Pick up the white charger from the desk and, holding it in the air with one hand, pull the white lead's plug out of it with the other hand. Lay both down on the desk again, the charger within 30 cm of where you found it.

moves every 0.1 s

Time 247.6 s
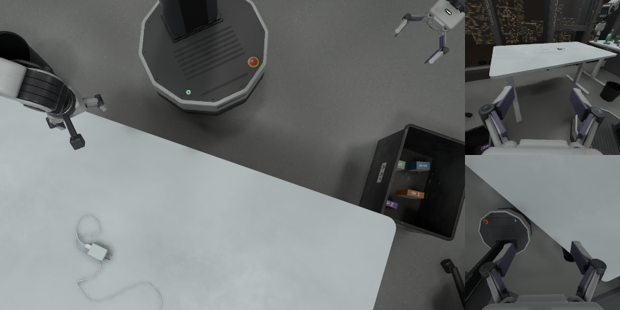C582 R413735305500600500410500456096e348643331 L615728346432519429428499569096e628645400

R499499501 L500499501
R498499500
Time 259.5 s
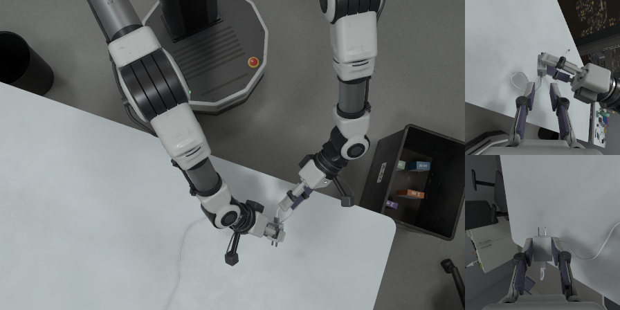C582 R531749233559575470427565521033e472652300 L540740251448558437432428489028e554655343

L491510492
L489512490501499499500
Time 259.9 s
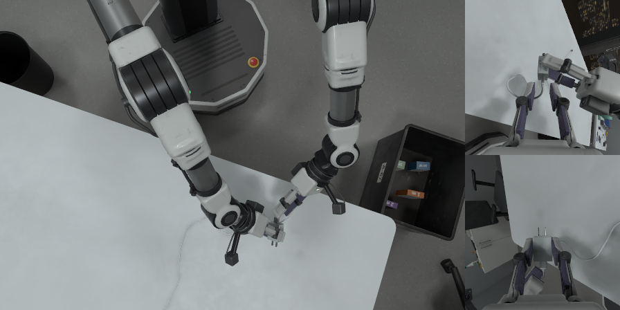C582 R531749233559575470427565521033e472652300 L537745247450559437431428488028e552662342

L492507495500499500500
L496504498
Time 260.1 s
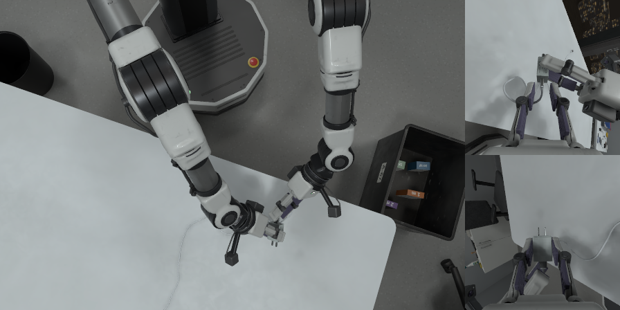C582 R531749233559575470427565521033e472652300 L535746245450559437431428487028e551665341

L498502500
L499499501
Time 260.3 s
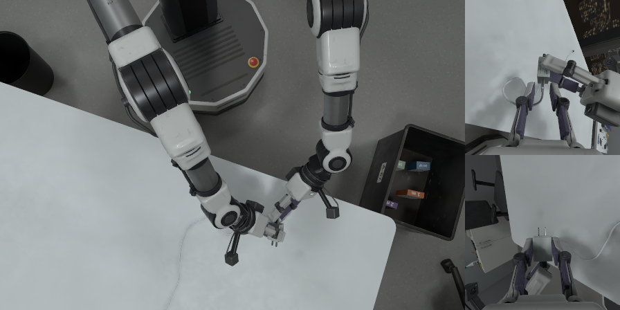C582 R531749233559575470427565521033e472652300 L534747245450560437431429487028e551666341

hold
hold
hold
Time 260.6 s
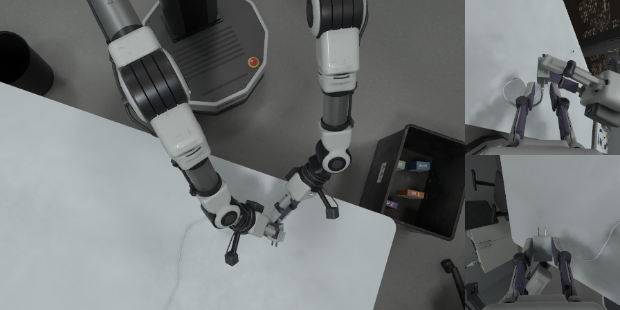C582 R531749233559575470427565521033e472652300 L534747244450560437431428487028e551666341

hold
L500499502500500500472
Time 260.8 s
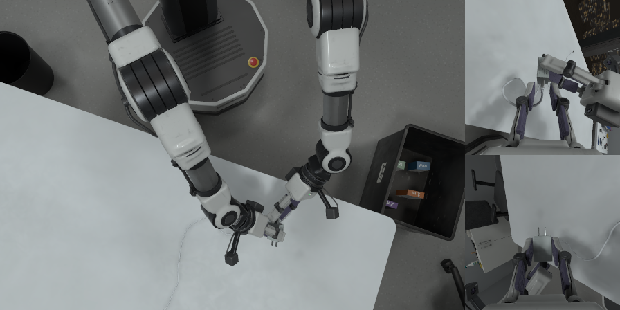C582 R531749233559575470427565521033e472652300 L534747244450560437431428487027e551666341

hold
hold
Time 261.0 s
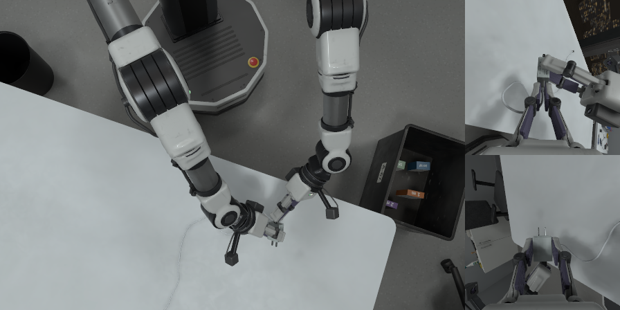C582 R531749233559575470427565521033e472652300 L534747244450560437431429487005e551666341

hold
hold
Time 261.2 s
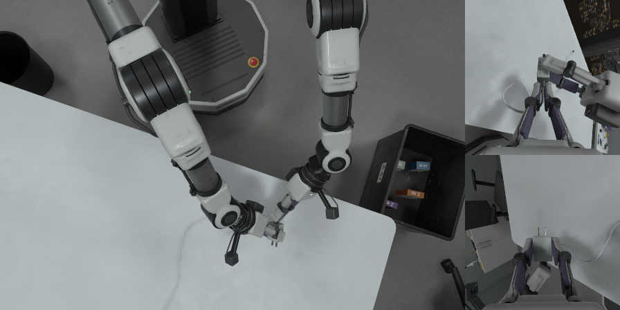C582 R531749233559575470427565521033e472652300 L534747244450560437431429487005e551666341

L500498504
L500498505
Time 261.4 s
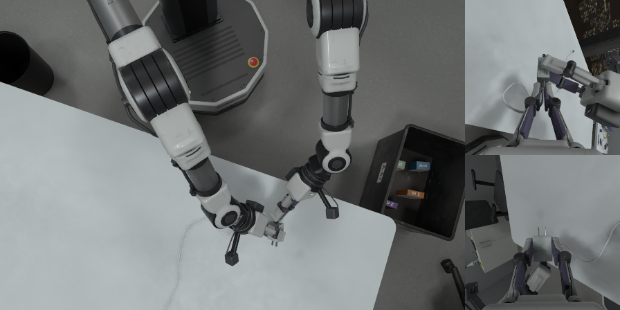C582 R531749233559575470427565520033e472652300 L534747245450560437431429487005e551666341

R499499502 L500497508
L500497510
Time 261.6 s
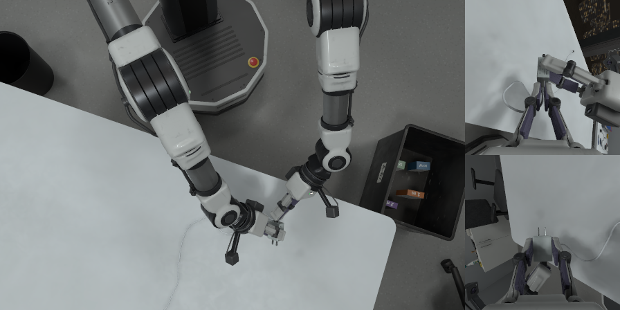C582 R531748233559575471427566520033e472652300 L534747245450560437431429486005e551665341

L500496513
L500495516
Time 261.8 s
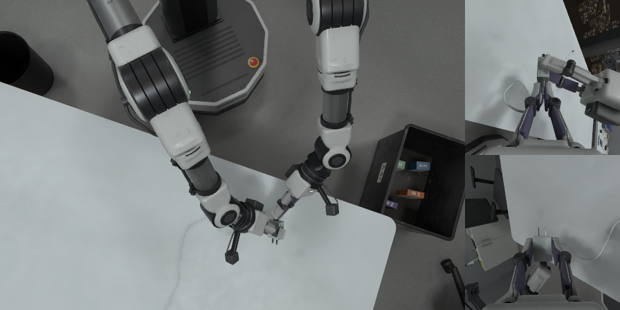C582 R531748234560575472427566520033e472652300 L534747246451559436431429487005e550664341

L501495519
L501494520
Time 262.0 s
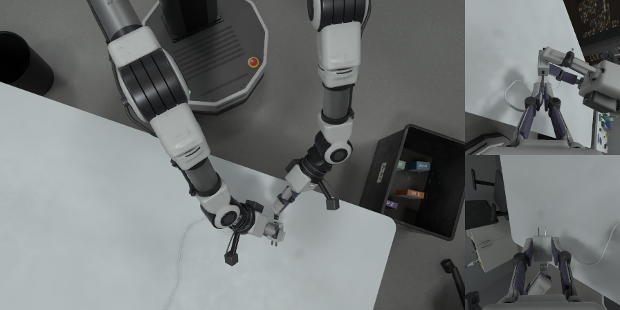C582 R530749233559575470427565521033e472652300 L534746250450559437431428487005e550660342

L501495517
L500496516
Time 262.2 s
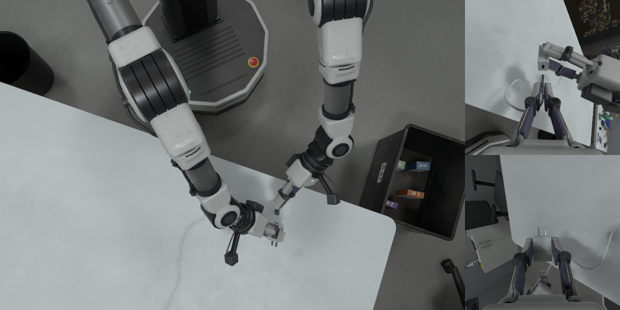C582 R531749233559575470427566521033e472652300 L535745253450560437431429487005e550657342

L500496513
L500497510
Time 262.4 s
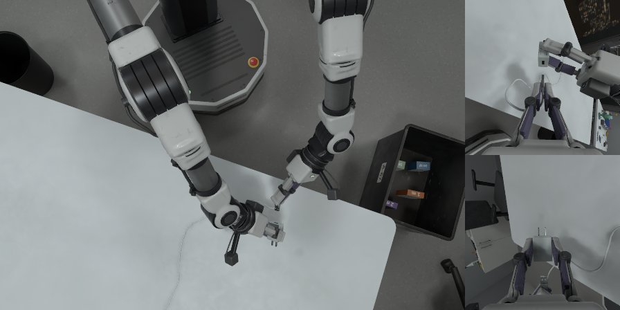C582 R531749233559575470427566521033e472652300 L535745255450560437431429487005e549655343

hold
hold
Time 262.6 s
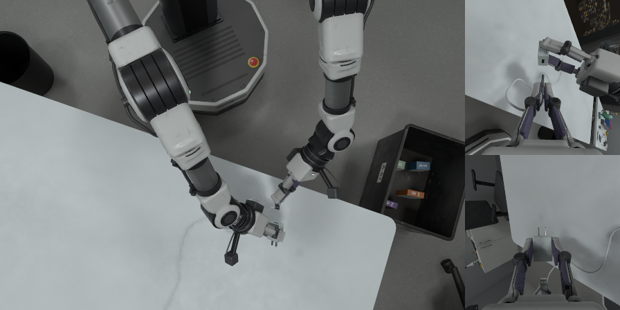C582 R531749233559575470427565521033e472652300 L535744256450560437431429487005e549654343

hold
R495500500500500502500 L501501501499501499500
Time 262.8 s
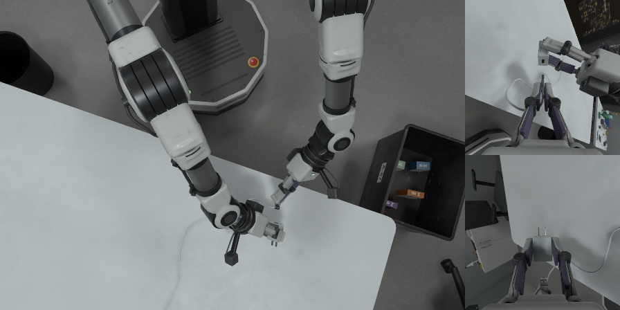C582 R530749233559575470427565521033e472652300 L535744256450560437431429487005e549654343

R488502498499500504500 L501503501498502496500
R478504494499500506500 L502506500497504493500
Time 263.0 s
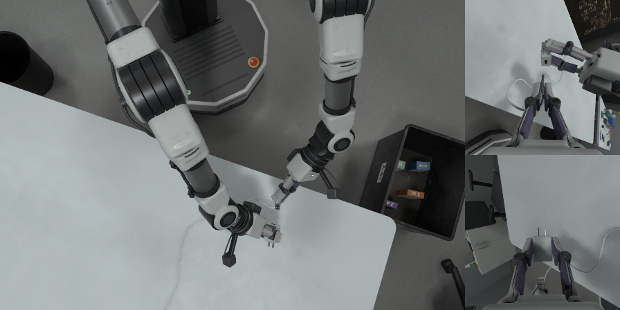C582 R529749232557576470426564520033e471652300 L535745256450560437430430488005e549654343

R469506490499500509500 L503507499496506490500
R459508486499500512500 L505510498495508487500
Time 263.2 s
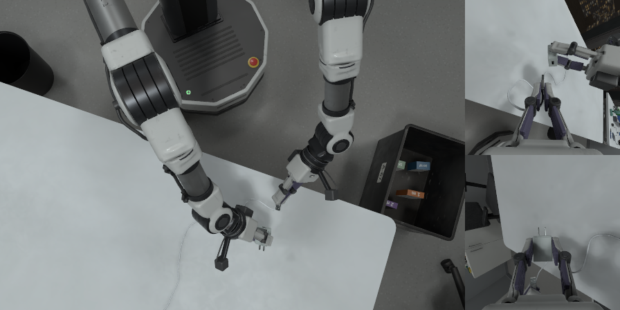C582 R521751229551580469421558520033e469652298 L536747255452562438424436495005e549656342

R453510484499500514500 L506511497494509485500
R450510483498500515500 L506513497494510484500
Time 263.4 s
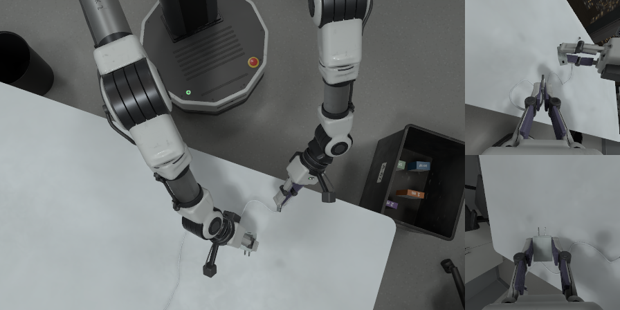C582 R511753225544584469416551519033e465653296 L537750254455564438417444502005e550657342

R449510483498500515500 L506512497494510484500
R449509483497500515500 L506512497494510484500
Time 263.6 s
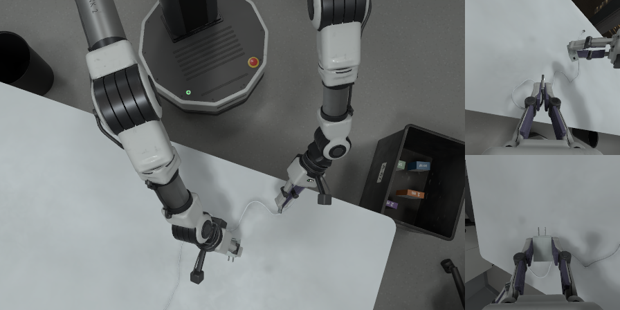C582 R501755222536588468411543518033e461654294 L538753253458567439412454511005e550660342

R449509483497500516500 L506512498494510484500
R448509483496501516500 L507512498494510484500
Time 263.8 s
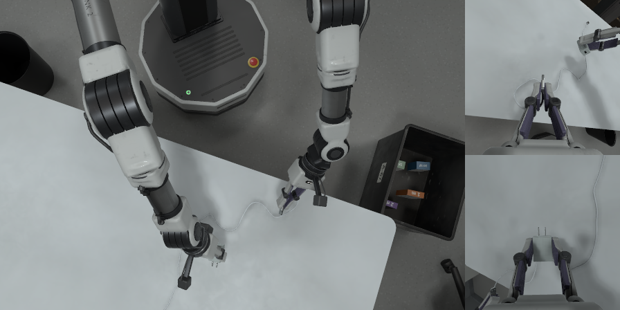C582 R491757218526590466407533517033e457655293 L539755252461569439408464519005e550662341

R448509483496501516500 L507513498494510484500
R446510483496502517500 L507513497494510484500
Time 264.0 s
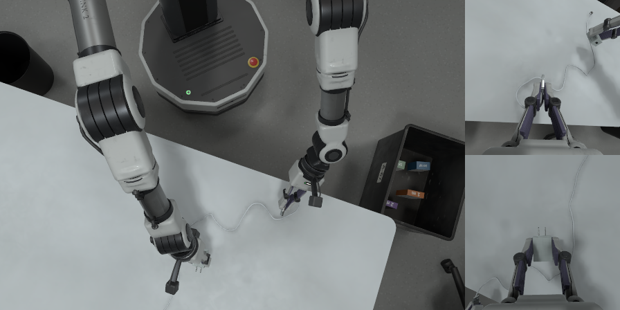C582 R481759214517592464404524517033e454656291 L541758251464570439407476527005e550664341

R446509483496502518500 L506513497494510484500
R449510484495502517500 L507513496494510485500
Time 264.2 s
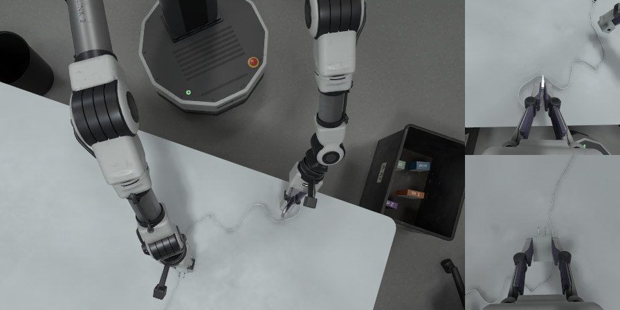C582 R470762211506592462402513518033e451659290 L542761250467572438407487534005e550667341

R454511486495501515500 L508514496495508487500
R463513489496501511500 L509516495497506491500
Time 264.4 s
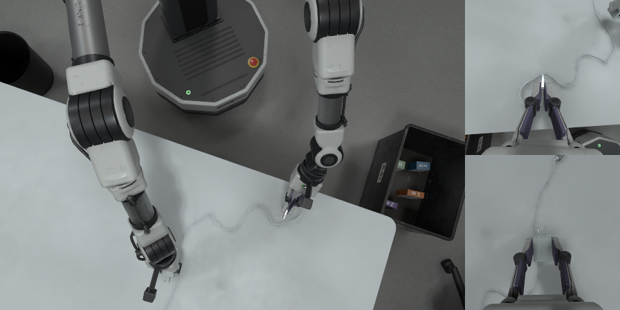C582 R461764208497591459402505518033e448662289 L544764248470572438408496540005e551670341

R471515492497501508500 L508517496498504494500
R483514496 L507515497
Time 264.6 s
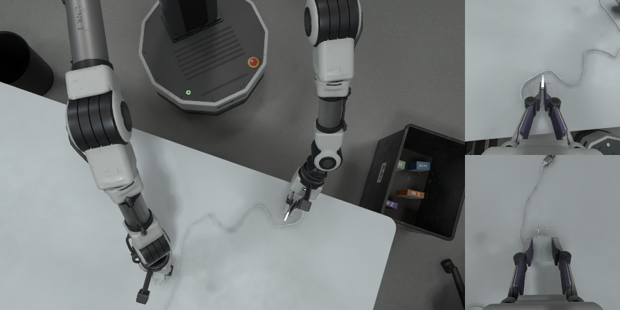C582 R456768206493590458402501518033e446666288 L545768247471573438409499542005e552676341

R491512499 L506512499
R497507501 L504508501
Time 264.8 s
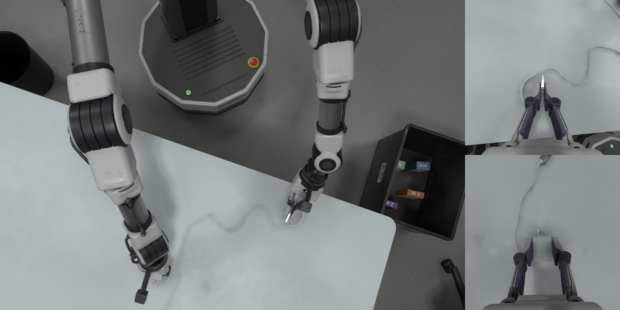C582 R455770205492590458402500519033e446669288 L546770246471573438409499542005e553680341

R499504502 L501504503499500500500
hold
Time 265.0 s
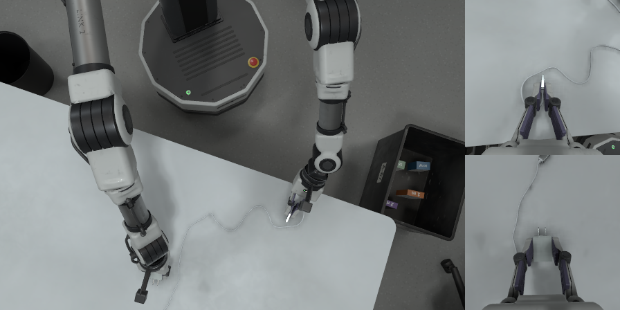C582 R455771205492590457402500519033e446670288 L546771246471573438409500542005e553681341

hold
hold
hold
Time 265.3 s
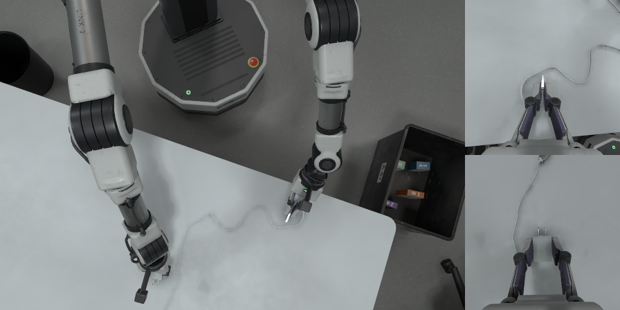C582 R455771205492590457402500518033e446670288 L546771246471572437409500542005e553681341

L500499503
R500500502500500500529 L500499503500500500528
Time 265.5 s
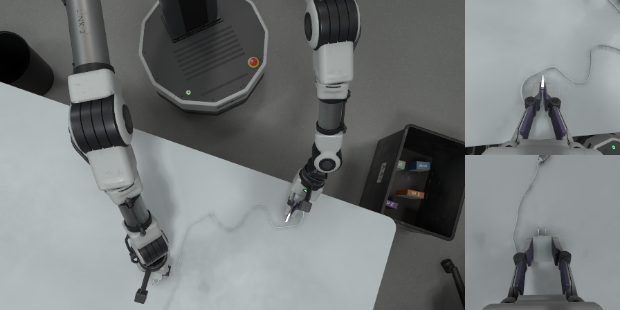C582 R455771205492590457402500518034e446670288 L546771246471572438409500542005e553681341

hold
R500499502
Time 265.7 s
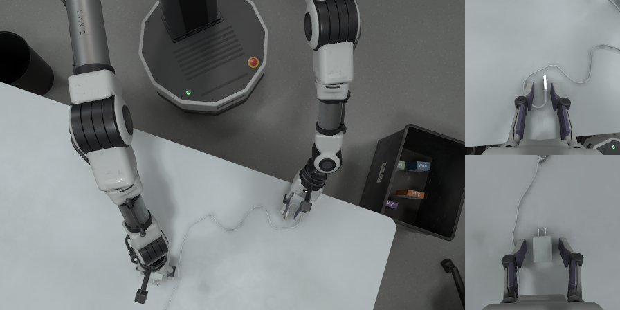C582 R455771205493590458402500518060e446670288 L546771246471573438409500542031e553682341

hold
R500496503 L500496504
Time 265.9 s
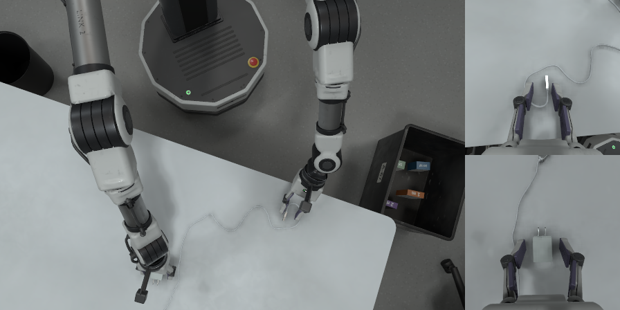C582 R455771205493590458402501518062e446670288 L546771246471573438409500542034e553682341

R500494503 L500493505
R500489504 L501486506
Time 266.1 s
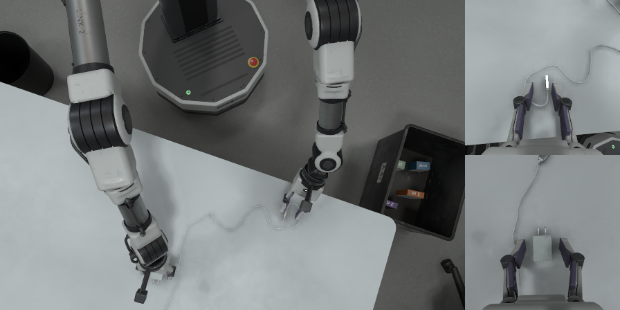C582 R455770206493590458402501518062e446669288 L546770247471573438409500542034e553680341

R501483505 L503478508
R501475506 L505467512
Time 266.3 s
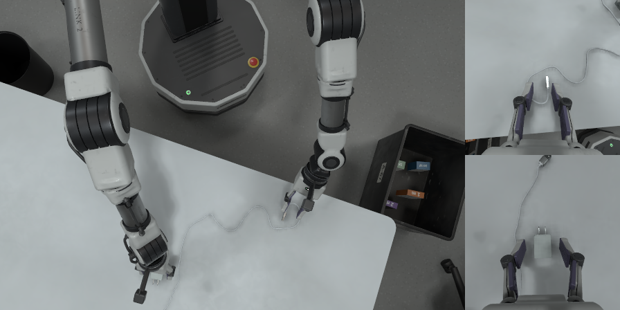C582 R455767206493590457402501518062e445666288 L547765248471572437409500542034e553675341

R501468508 L506459516
R501461510 L506453518
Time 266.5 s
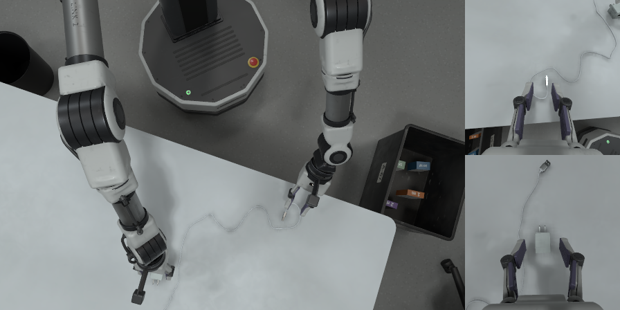C582 R455760207493590457402501518062e445660289 L549757250471572437409500542034e553666341

R502457511 L506454519
R502457511 L506462517
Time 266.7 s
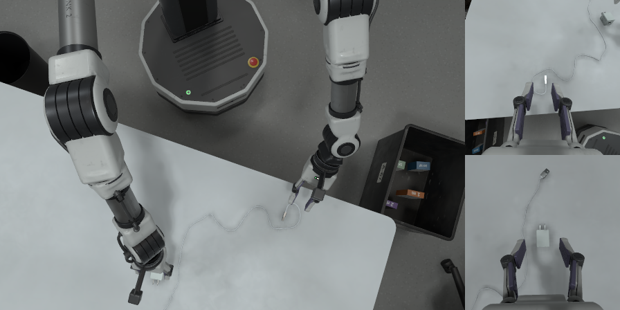C582 R455754209493590457402501518062e443652290 L549750253471572437409500542034e552655343

R502460510 L504473513
R501468509 L502484508
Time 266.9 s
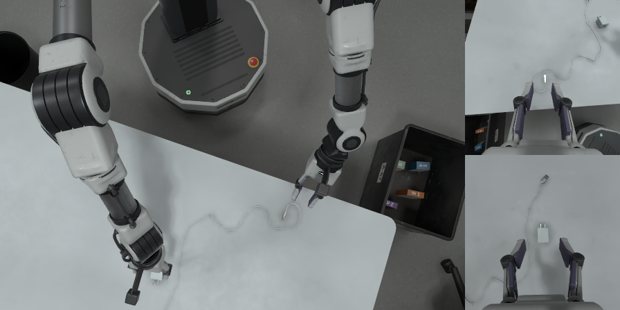C582 R456744211493590457402501518062e442645292 L550744256471572437409500542034e551649344

R501478507 L501493505
R501487505
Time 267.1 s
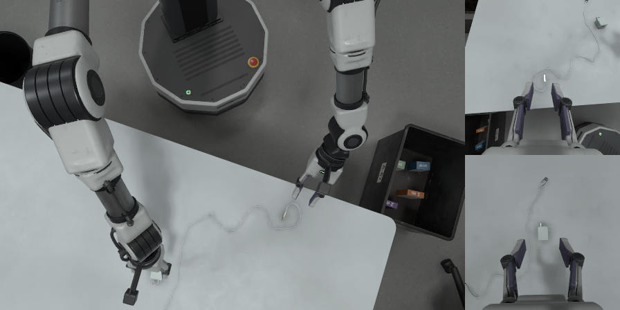C582 R456741212493590457402501518062e442641293 L551743256471572437409500542034e551647345

R501493503
hold
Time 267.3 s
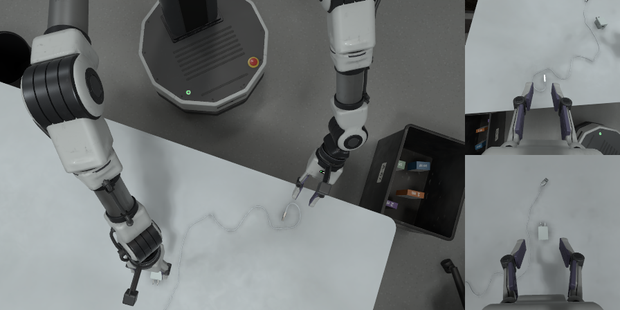C582 R456740212493590457402501518062e441640294 L551743256471573438409500542034e551647345

L500499502
hold
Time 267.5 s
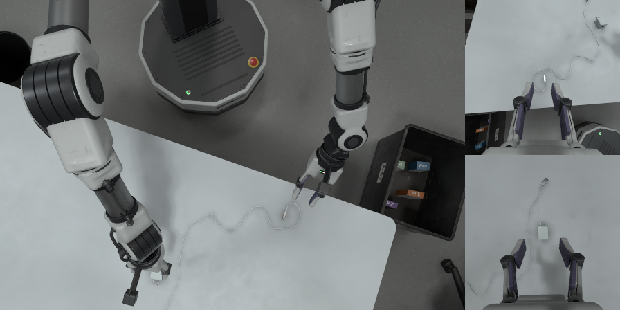C582 R456740212493590458402501518062e442640294 L551743256471573438409500542034e551647345

hold
hold
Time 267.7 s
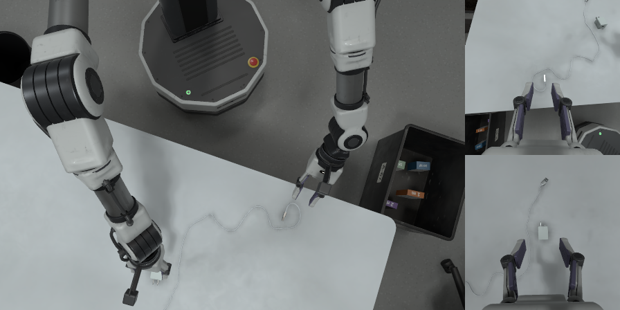C582 R456740212493590458402501518062e441640294 L551743256471573438409500542034e551647345

R500499502
hold
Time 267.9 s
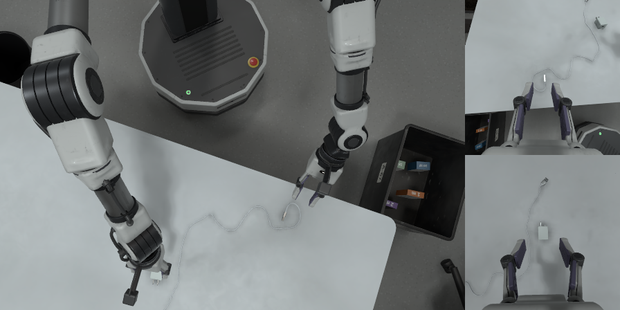C582 R456740212493590458402501518062e442640294 L551743256471573438409500542034e551647345

hold
hold
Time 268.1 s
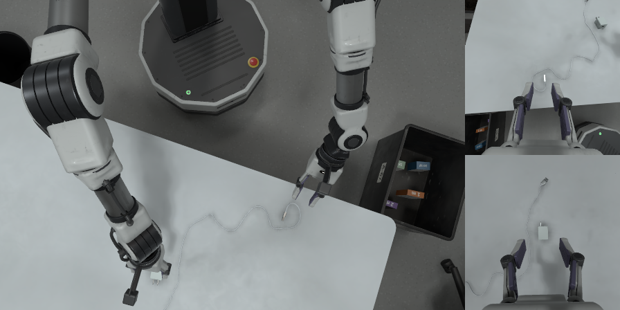C582 R456740212493590458402501518062e442640294 L551743256471573438409500542034e551647345

done
